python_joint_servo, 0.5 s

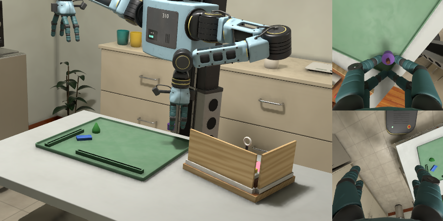R joints 119 51 -99 107 -69 98 146, 432 -196 294, 0 0 -100, 0 100 0, 112, tips 19 -66 131, 19 66 131, -19 66 131, -19 -66 131. L joints 89 100 -109 140 -105 77 -87, 291 335 71, 0 -1 -100, -63 -78 1, 19, tips 18 18 130, 19 -17 131, -19 -7 127, -19 6 127. Torso joints 706. Base. Camera 1240 1401 577, -61 -73 -31, -78 63 6
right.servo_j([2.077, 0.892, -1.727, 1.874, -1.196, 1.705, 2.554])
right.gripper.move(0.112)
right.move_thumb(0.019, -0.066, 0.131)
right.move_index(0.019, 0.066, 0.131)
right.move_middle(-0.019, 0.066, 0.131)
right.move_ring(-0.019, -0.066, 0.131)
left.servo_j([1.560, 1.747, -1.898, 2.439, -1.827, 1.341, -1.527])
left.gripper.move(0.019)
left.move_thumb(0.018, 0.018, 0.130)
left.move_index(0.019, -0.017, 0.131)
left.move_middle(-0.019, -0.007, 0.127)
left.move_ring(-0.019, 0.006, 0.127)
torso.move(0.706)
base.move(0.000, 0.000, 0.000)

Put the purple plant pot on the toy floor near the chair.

right.servo_j([2.077, 0.889, -1.728, 1.870, -1.197, 1.707, 2.553])
left.servo_j([1.563, 2.206, -1.870, 2.259, -1.766, 1.328, -1.972])
left.gripper.move(0.004)
left.move_thumb(0.018, 0.009, 0.128)
left.move_index(0.019, -0.002, 0.126)
left.move_middle(-0.019, -0.004, 0.126)
left.move_ring(-0.019, 0.003, 0.126)
